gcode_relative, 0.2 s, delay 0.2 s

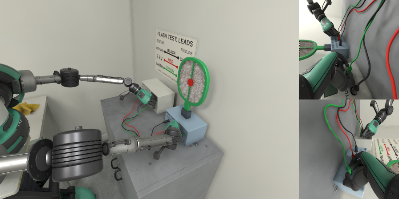R 725 -155 946, 73 0 -69, -1 100 -1, 11, tips 19 28 107, 18 65 108, 7 44 68, -10 42 59, -22 41 54. L 728 137 946, 69 0 -72, 0 100 0, 11, tips 19 -29 107, 17 -65 108, 7 -43 68, -10 -43 59, -22 -40 53. Base. Camera 349 -562 1507, 38 75 -54, 89 -45 0

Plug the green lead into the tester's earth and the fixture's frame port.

T1 G91 G1 X-1.2 Y-0.3 Z3.4 A0.0 B0.0 C0.0 S10.2
T1 M100 (middle) 0.0 -1.0 1.1
T1 M100 (ring) 0.4 -0.3 0.9
T1 M100 (little) 0.0 -0.3 1.3
T2 G91 G1 X-1.6 Y-0.1 Z4.0 A0.0 B0.0 C0.0 S9.4
T2 M100 (ring) 0.1 -0.2 1.2
T2 M100 (little) 0.2 0.5 1.0
